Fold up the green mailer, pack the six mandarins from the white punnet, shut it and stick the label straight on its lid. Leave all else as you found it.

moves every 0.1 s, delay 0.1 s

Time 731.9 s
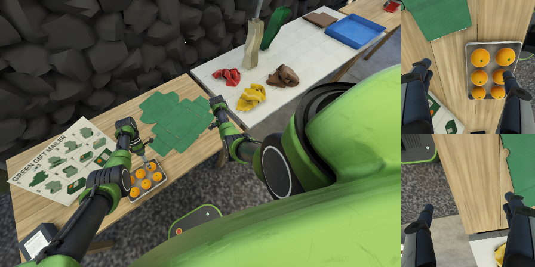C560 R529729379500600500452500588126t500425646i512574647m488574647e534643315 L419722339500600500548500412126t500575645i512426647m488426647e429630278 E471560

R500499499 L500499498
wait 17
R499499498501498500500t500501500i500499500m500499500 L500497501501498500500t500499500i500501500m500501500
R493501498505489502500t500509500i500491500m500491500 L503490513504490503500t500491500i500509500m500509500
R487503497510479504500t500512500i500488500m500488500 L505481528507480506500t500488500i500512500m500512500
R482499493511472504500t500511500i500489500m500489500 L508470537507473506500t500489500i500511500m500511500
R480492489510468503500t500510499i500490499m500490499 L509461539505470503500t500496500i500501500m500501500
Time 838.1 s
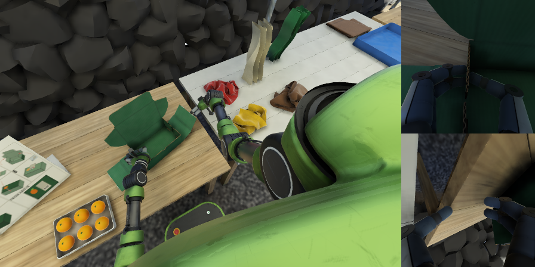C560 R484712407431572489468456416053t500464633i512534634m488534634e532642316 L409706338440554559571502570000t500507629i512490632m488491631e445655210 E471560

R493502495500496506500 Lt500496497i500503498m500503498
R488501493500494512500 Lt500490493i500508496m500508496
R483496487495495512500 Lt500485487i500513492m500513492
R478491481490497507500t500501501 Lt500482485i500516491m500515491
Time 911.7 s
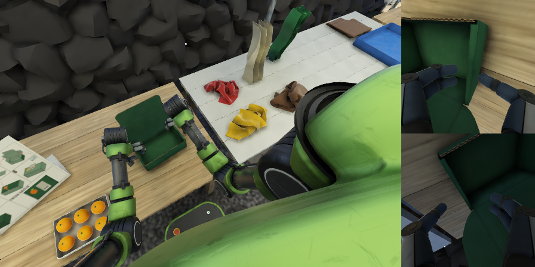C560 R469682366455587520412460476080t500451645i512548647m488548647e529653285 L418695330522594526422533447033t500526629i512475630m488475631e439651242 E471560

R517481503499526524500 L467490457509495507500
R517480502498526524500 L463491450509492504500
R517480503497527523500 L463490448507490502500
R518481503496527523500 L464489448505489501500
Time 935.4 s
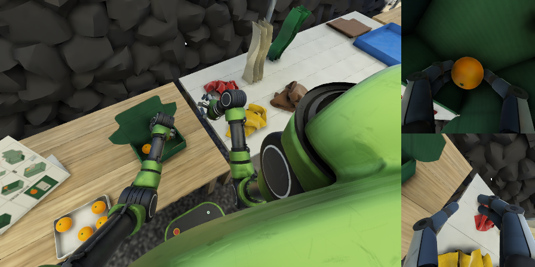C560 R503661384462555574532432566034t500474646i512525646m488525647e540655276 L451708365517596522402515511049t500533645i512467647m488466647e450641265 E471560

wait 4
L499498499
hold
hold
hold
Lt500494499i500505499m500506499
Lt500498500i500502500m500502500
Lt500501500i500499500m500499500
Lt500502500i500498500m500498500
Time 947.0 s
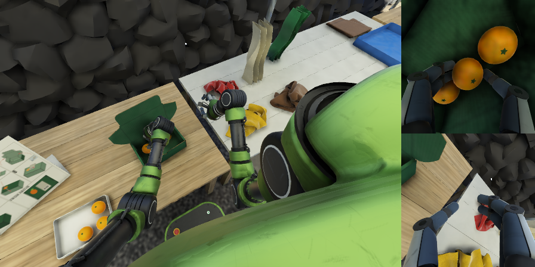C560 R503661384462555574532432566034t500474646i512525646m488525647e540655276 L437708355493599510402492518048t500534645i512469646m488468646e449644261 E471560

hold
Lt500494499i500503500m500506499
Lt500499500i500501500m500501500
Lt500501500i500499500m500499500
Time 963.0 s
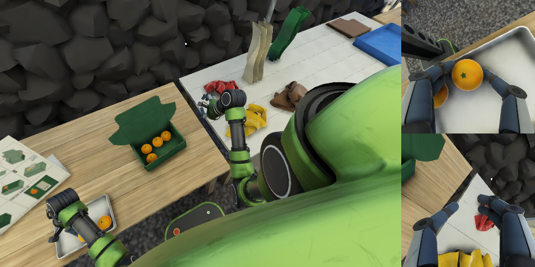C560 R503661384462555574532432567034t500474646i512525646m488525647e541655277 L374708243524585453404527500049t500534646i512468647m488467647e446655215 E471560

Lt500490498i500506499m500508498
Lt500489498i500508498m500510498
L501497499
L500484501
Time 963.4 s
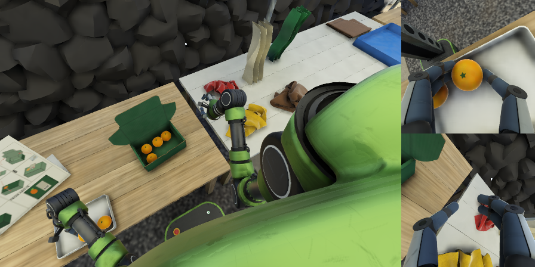C560 R503661384463555574532432567034t500474646i512525646m488525647e541655277 L374709243524585453404527500047t500532645i512469646m488467647e446655215 E471560

L499470502
L498460504
L501459507
L510467521503501500500
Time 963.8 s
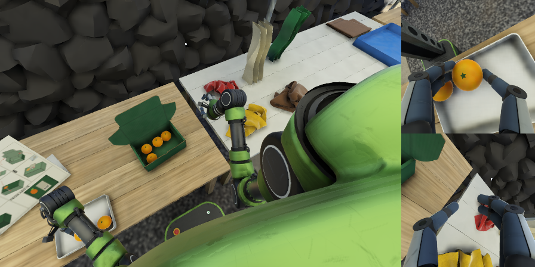C560 R503661384462555574532432567034t500474646i512525646m488525647e541655277 L374700244524585453404527500046t500532645i512469646m488467647e445655216 E471560

L522477538505503500500
L531485550507504501500
L536489556507505501500
L537491557508504502500
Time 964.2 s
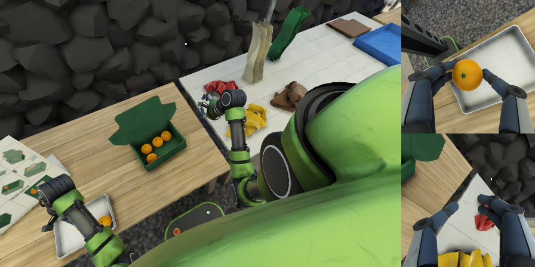C560 R503661384463555574532432567034t500474646i512525646m488525647e541655277 L382690258521588458403525505046t500532645i512469646m488467647e443655218 E471560

L538492558509504502500
L539493557510504502500
L540494557510504501500
L541494556510504500500
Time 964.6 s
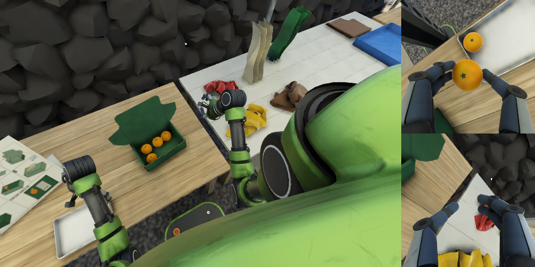C560 R503661384463555574532432567034t500474646i512525646m488525647e541655276 L395688279516593466403521513046t500532645i512469646m488467647e442655222 E471560

L542494555510505499500
L543494555509505499500
L544494554509504499500
L543493554508503498500
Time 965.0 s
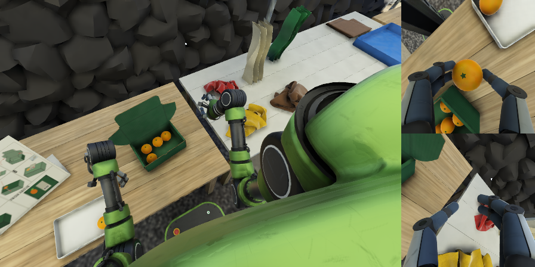C560 R503661384463555574532432567034t500474646i512525646m488525647e540655276 L408686296514596474404520521046t500532645i512469646m488467647e441654228 E471560

L543493554507503498500
L543495554506502497500
L544498553504501496500
L546501551503499496500
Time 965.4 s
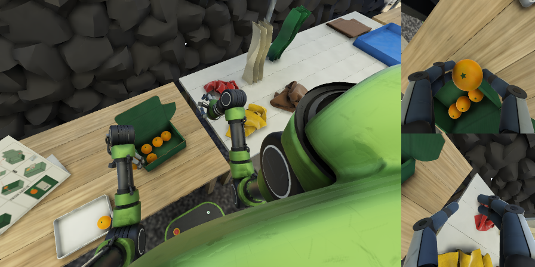C560 R503661384463555574532433567034t500474646i512525646m488525647e540655276 L423684316515597482405519526046t500532645i512469646m488467647e442652240 E471560

L547503550501498497500
L549505548500497497500
L549505548500496496500
L549505547501495496500
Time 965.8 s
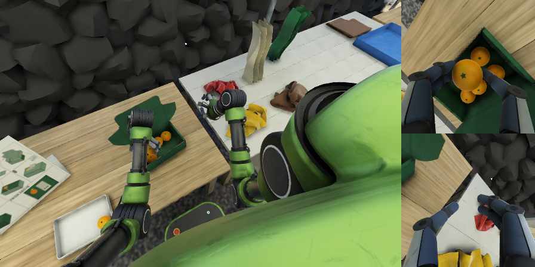C560 R503661384463556574532433567034t500474646i512525646m488525647e540655276 L443686337520597483406523524046t500532645i512469646m488467647e446645259 E471560

L546506545501495496500
L535511532501496497500
L521518519
L509524506
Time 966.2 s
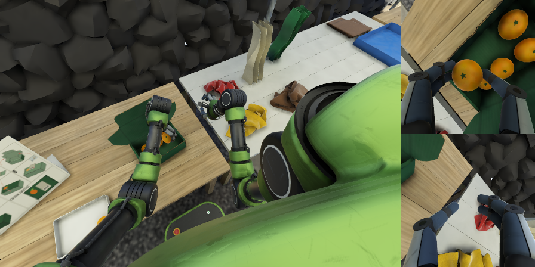C560 R503661384463556574532433567034t500474646i512525646m488525647e540655276 L457688351524596484406527519046t500532645i512469646m488467647e450638270 E471560

L504527500
L502528497
L501529497
L501528498
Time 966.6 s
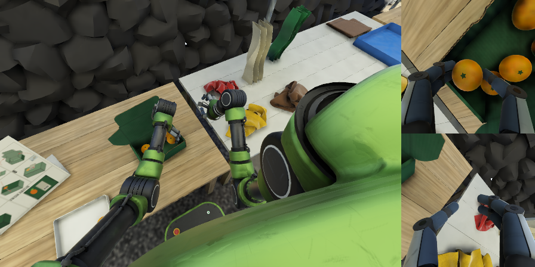C560 R503661384462555574532433567034t500474646i512525646m488525647e540655276 L460699352525596485406528519046t500532645i512469646m488467647e452637272 E471560

L501527498
L501518498
hold
hold
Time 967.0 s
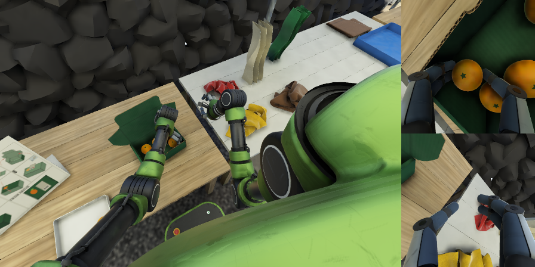C560 R503661384462556574532433567034t500474646i512525646m488525647e540655276 L460707352525596485406528519046t500532645i512469646m488467647e452636272 E471560

L499499498
hold
hold
hold
Lt500495499i500503499m500505499
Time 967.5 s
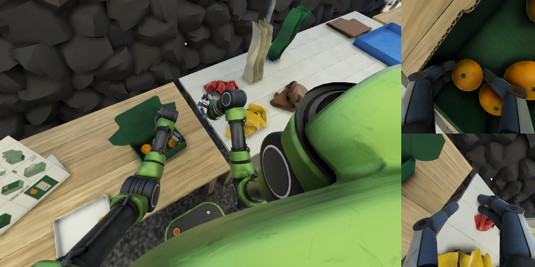C560 R503661384462555574532433567034t500474646i512525646m488525647e540655276 L460708352525596485406527519046t500532645i512469646m488467647e452636272 E471560

Lt500501500i500501500m500501500
Lt500502500i500499500m500498500
Lt500503500i500497500m500497500
Lt500502500i500496500m500496500
hold
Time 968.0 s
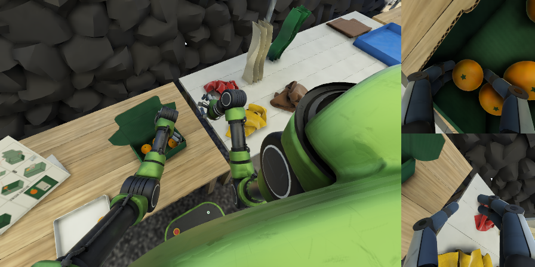C560 R503661384462555574532433567034t500474646i512525646m488525647e540655276 L460708352525596485406527519051t500535645i512468646m488465647e452636272 E471560

Lt500501500i500496500
hold
L500492499i500496500
L499479500m500498500
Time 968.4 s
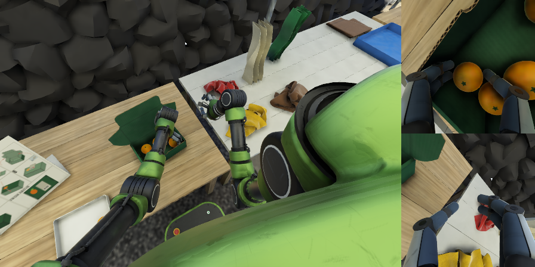C560 R503661384462555574532433567034t500474646i512525646m488525647e540655276 L460708352525596485406527519054t500536645i512466646m488464647e452636272 E471560

L498468500
L497462500i500497500
L497462500i500500501m500499500
L497462500i500501500m500501500
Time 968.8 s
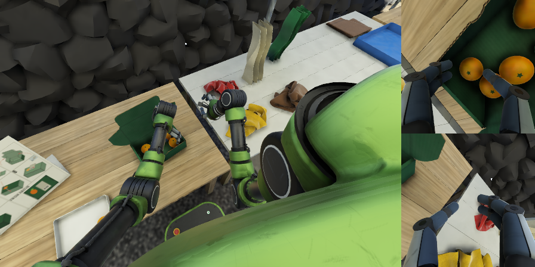C560 R503661384462555574532433567034t500474646i512525646m488525647e540655276 L460697352525596485406527519056t500536645i512463646m488462647e451637271 E471560

L498469500t500501500m500502500
L499481500
hold
hold
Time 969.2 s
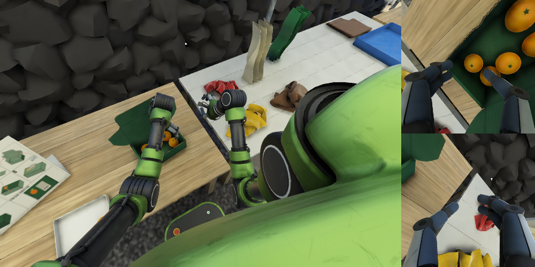C560 R503661384462555574532433567034t500474646i512525646m488525647e540655276 L459687353525596485406527519056t500537645i512464646m488464647e451636272 E471560

hold
L482499479501500499500t500504500i500495500m500496500
L464498459502500499500t500509500i500491500m500491500
L452497444503500499500
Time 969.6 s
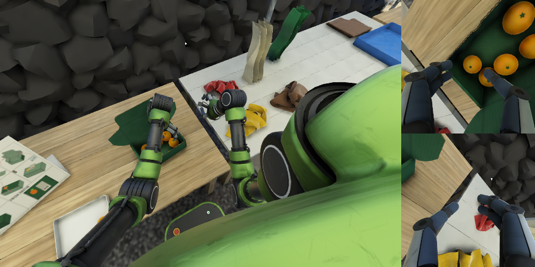C560 R503661383462556574532433567034t500474646i512525646m488525647e540655276 L456687349525596486406528519059t500539645i512462646m488462647e450637270 E471560

L450495441504501500500
L451495441503501500500
L452495441502500500500
L453498441501498499500
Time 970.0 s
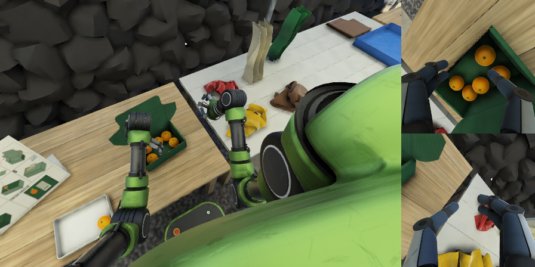C560 R503661384462555574532433567034t500474646i512525646m488525647e541655276 L436686327526596490406528521073t500546645i512456646m488455647e443650246 E471560

L454501441499497498500
L454503440498496497500
L455504439497496496500
L456504438497496496500
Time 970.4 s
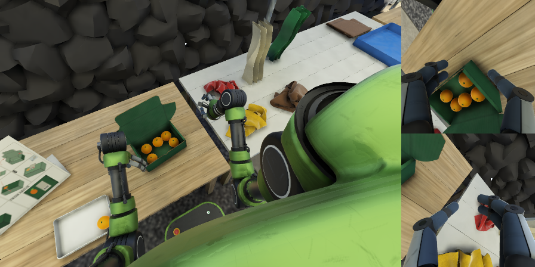C560 R503661384462555574532433567034t500474646i512525646m488525647e540655276 L419686306530595491406531516073t500546645i512456646m488455647e441654229 E471560

L459504437497495496500
L460504437497495497500
L462505436497495497500
L463505435497496497500
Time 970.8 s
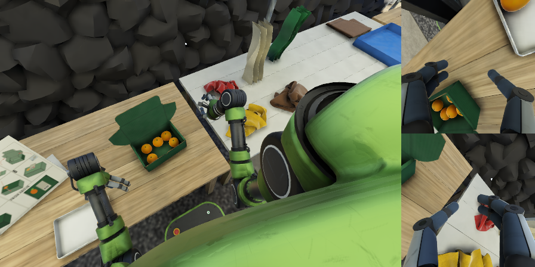C560 R503661384462555574532433567034t500474646i512525646m488525647e541655277 L407688286535593490407536510073t500546645i512456646m488455647e443655219 E471560

L464505434497496497500
L463505434499496497500
L464504438500495498500
L475503457
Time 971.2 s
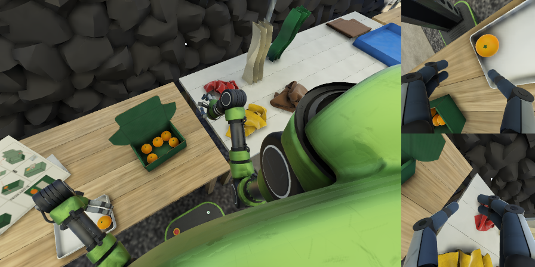C560 R503661384462555574532433567034t500474646i512525646m488525647e540655277 L393689263540591491409541505073t500546645i512456646m488455647e449655213 E471560

L488501479
hold
L500500499
L500500500500500500500
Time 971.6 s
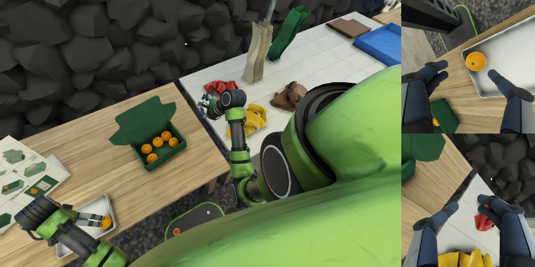C560 R503661384462555574532433567034t500474646i512525646m488525647e540655277 L389690255541591491409541502073t500546645i512456646m488455647e451655212 E471560

hold
hold
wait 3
L501500500
hold
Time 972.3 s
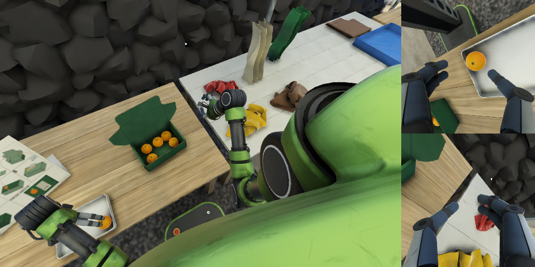C560 R503661384462555574532433567034t500474646i512525646m488525647e540655277 L389690255541591492409541502073t500546645i512456646m488455647e451655212 E471560

L501500499
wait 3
L502512499
L504524498
L505532497
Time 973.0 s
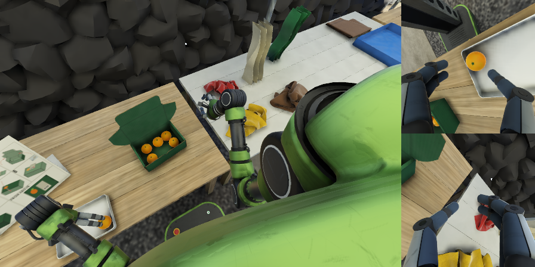C560 R503661384462555574532433567034t500474646i512525646m488525647e540655277 L389691255541591492409541502073t500546645i512456646m488455647e451655212 E471560

L505533497501500500500
L505533497
L505532497501501500500
L504522498
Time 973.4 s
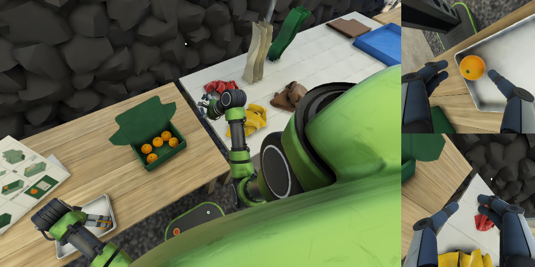C560 R503661384462555574532433567034t500474646i512525646m488525647e540655277 L391704254541591492409542503073t500546645i512456646m488455647e455654209 E471560

hold
L503505499500500499500
L503505499t500504501
hold
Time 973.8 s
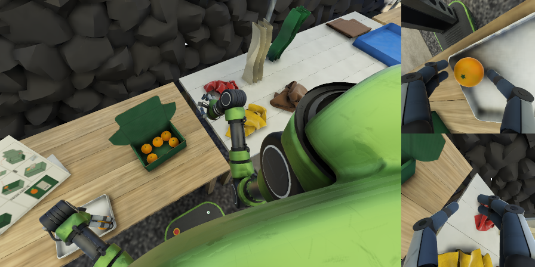C560 R503661384462555574532433567034t500474646i512525646m488525647e540655277 L390707254540592492408540503071t500543645i512456646m488455647e455654209 E471560

Lt500498501i500503500m500502500
Lt500489501i500511500m500511500
Lt500488501i500512501m500512500
Lt500488500i500512500m500512500
